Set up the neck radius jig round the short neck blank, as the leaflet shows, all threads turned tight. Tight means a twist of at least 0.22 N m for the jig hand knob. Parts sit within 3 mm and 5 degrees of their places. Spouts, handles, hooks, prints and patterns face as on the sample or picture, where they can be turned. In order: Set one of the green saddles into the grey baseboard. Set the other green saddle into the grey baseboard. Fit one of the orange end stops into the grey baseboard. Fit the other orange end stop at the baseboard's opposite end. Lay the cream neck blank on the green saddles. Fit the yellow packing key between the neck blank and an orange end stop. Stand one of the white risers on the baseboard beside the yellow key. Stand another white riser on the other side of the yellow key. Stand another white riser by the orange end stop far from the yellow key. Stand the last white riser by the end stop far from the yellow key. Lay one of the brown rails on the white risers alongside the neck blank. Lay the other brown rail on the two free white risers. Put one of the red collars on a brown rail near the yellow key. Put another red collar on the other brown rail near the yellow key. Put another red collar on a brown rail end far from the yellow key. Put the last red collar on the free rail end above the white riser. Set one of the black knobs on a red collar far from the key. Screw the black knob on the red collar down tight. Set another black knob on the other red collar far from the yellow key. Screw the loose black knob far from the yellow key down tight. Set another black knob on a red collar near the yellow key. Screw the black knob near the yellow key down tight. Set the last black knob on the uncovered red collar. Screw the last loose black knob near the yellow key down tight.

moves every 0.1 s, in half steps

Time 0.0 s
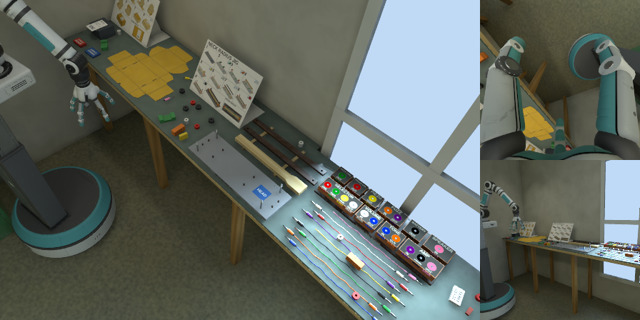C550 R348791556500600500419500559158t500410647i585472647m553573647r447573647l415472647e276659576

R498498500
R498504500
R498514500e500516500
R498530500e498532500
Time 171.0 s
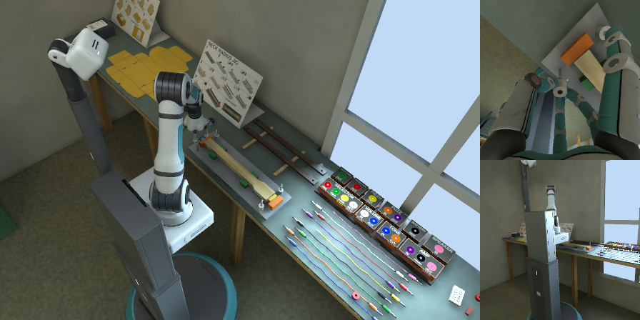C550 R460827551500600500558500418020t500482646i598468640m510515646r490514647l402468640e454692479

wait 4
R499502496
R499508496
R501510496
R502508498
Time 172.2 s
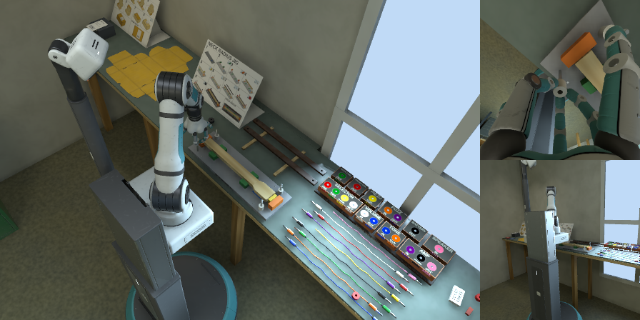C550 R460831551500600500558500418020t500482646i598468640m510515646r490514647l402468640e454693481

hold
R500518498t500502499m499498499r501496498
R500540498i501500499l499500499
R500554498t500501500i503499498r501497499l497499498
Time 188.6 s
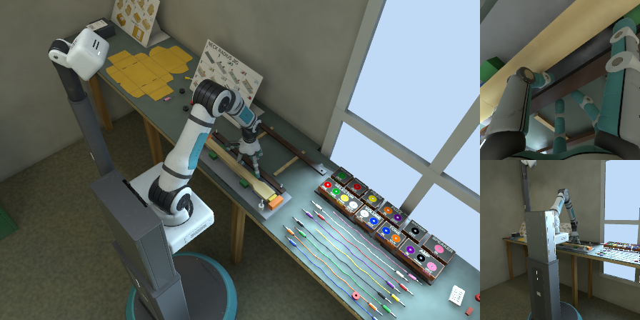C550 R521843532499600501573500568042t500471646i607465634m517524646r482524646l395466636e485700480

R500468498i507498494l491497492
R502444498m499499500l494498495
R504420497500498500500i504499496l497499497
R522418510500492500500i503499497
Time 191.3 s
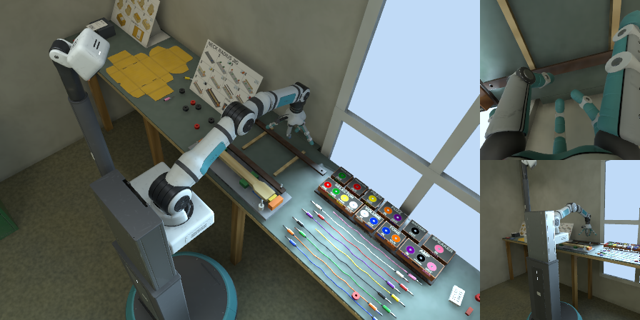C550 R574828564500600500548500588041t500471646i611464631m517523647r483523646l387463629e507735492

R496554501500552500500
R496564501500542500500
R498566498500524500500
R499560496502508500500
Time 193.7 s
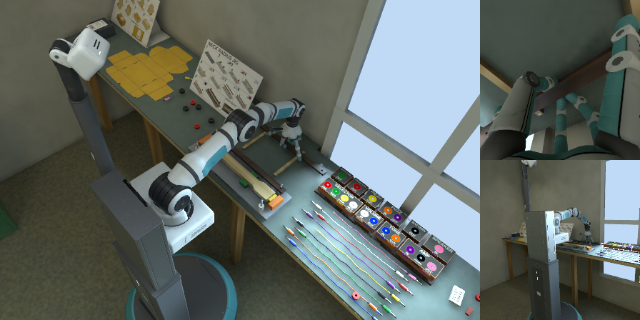C550 R573850564500600500573500569023t500480646i608465634m508517645r491517645l392465634e509747495

R500486498t500530479i494502505m490476484l506502505
R500470498r509477485l506502505
R500446498
R499420496i498501502m491475483
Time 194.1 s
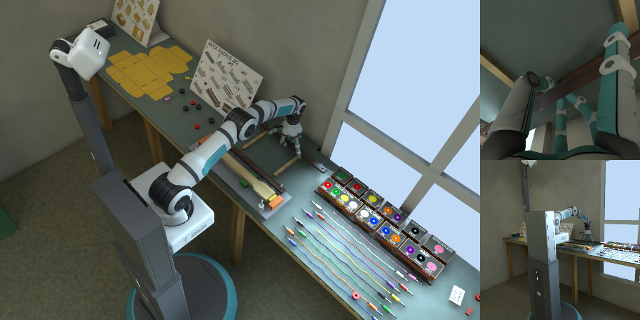C550 R573844564500600500573500569023t500480646i601467639m508517645r491517645l399467639e508743494

R492406491
R480406481m492474484r508476486
R460424469
R439450454
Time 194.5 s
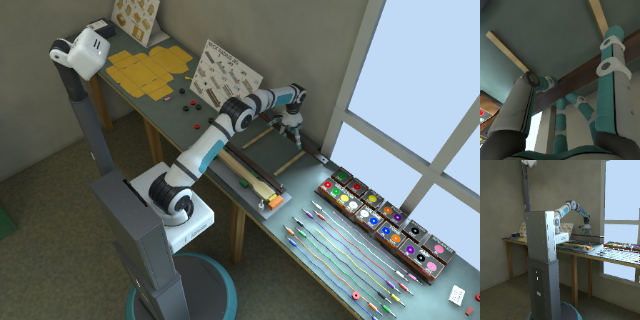C550 R568825561500600501573499569023t500479646i598468641m509517645r491517645l400468640e503726490

R427472444
R420484439m493474484r507476485
R417492436
R417498436
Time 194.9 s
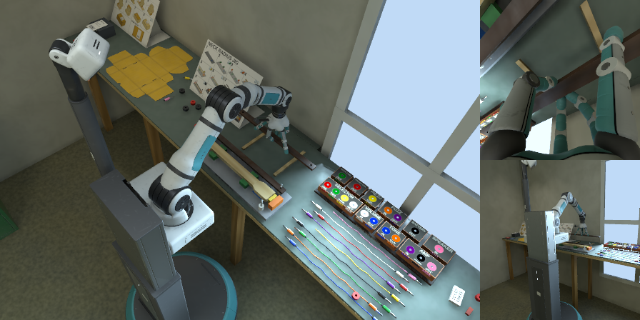C550 R553822550501600501573499569023t500479646i598468641m509517645r491517645l400468640e493707481

R417498436m494474484r505476485
R416498438
R416498438
R418498438
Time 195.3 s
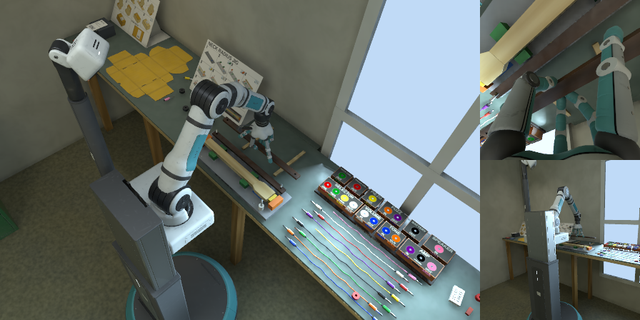C550 R532822535501600501573499569023t500479646i598468641m509516645r491516645l400468640e482695472

R418498438m495474485r504476487
R417498436
R417498436
R418500438
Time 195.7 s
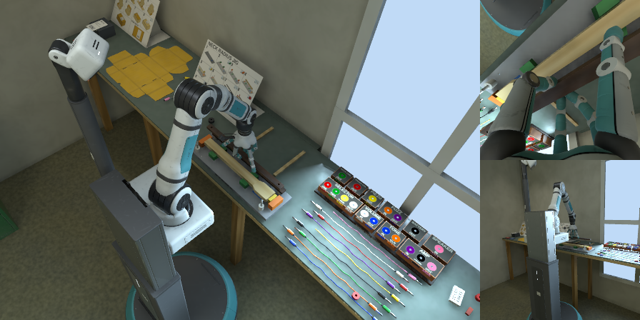C550 R515822523501600501573499569023t500479646i598468641m509516645r491516645l400468640e472686463

R427506444m496474485r503475486
R438514452
R457520465
R481520483m497473485r502476486
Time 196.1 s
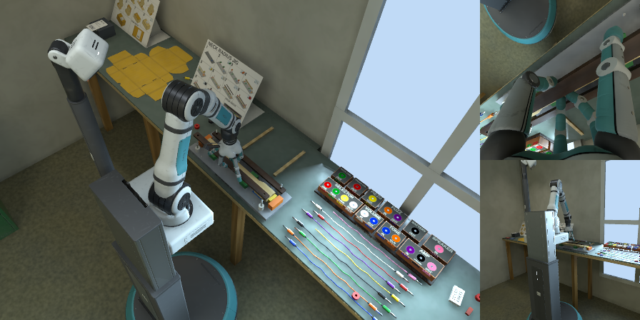C550 R500824512501600501573499569023t500479646i598468641m509516645r490516645l400468640e466683457

R495520495
R499518496
R502512498t500531478m498474485r501476487
hold
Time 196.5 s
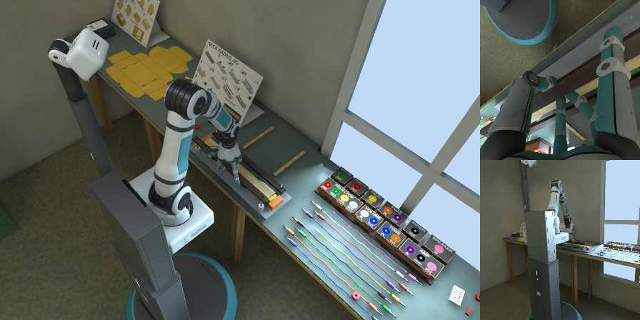C550 R498829511500600500573500569023t500479646i598468641m510516645r491516645l400468640e467684460

hold
R499498496m499474486r500476488
hold
hold
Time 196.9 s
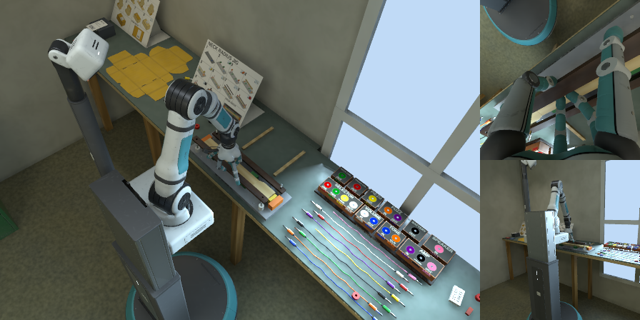C550 R498830511500600500573500569023t500479646i598468641m510516645r490516645l400468640e467684460

hold
Rm500474487r499476488
hold
hold
R500504498
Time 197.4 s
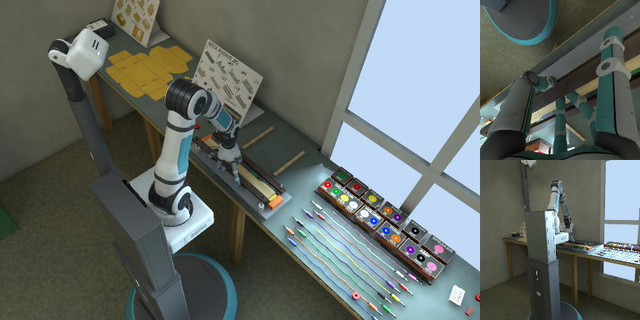C550 R498830511500600500573500569023t500479646i598468641m510516645r490516645l400468640e467684460

R500510498498502500500m501473486r498476488
R502512498
R502512498
R500512498
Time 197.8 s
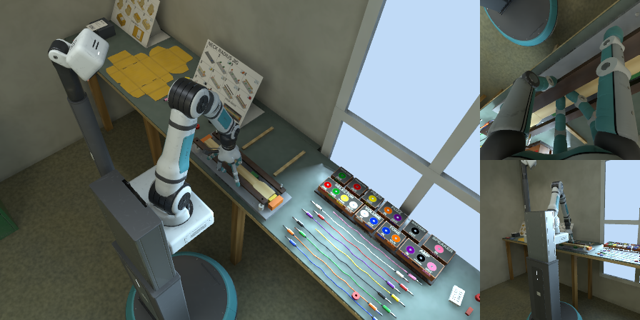C550 R499833511500600499573501568023t500478646i598468641m510515645r490516645l400468640e469686463

R499510496m502474487r497476489
R499506496
hold
Rt500532477r496475488
hold
R502496498
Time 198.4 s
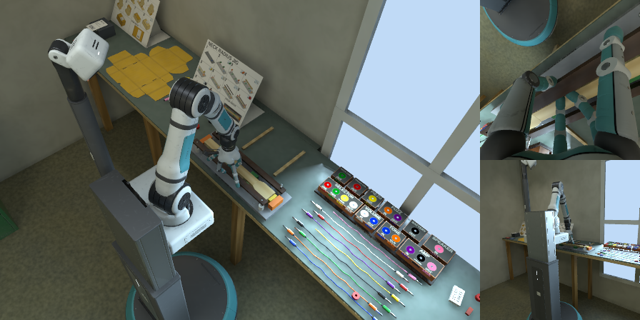C550 R498834511500600499573500568023t500478646i598468641m510515645r490516645l400468640e470686464

R502484498
R499474496m503473487r495475489
R499470496
R501472496
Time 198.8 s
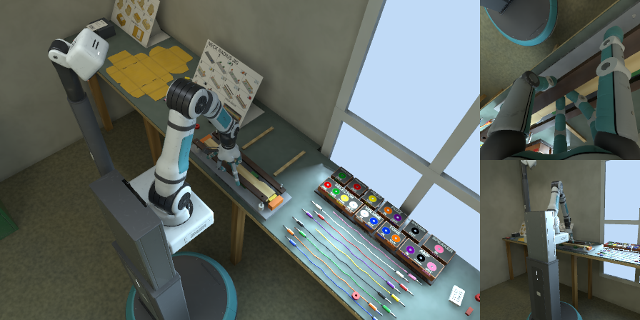C550 R498830511500600499573500568023t500478646i598468641m511515646r490515645l400468640e468685461

R501482496
hold
Rm503473486r493476489
hold
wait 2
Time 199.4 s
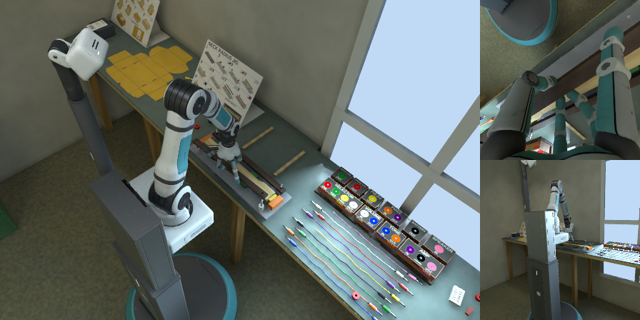C550 R498828512500600499574500568023t500478646i598468641m512515646r490515644l400468640e467684459

hold
R503502493505500505500r492476490
R505506493508500509500
R507508493510500508500
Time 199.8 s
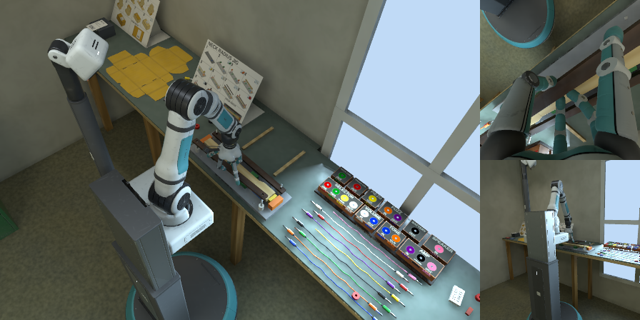C550 R499829512496600503574501568023t500478646i598468641m512515646r490515644l400468640e468684459

R505508493510500508500
hold
R503498493
Rr491476490
hold
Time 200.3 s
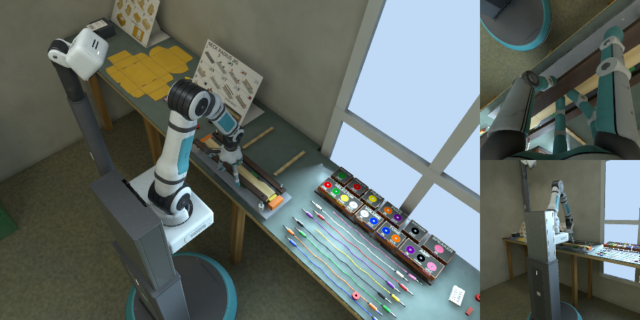C550 R499830511494600506574501568023t500478646i598468641m512515646r490515644l400468640e469684459

hold
R503502493505500505500
R504508491508502509500
R505508493
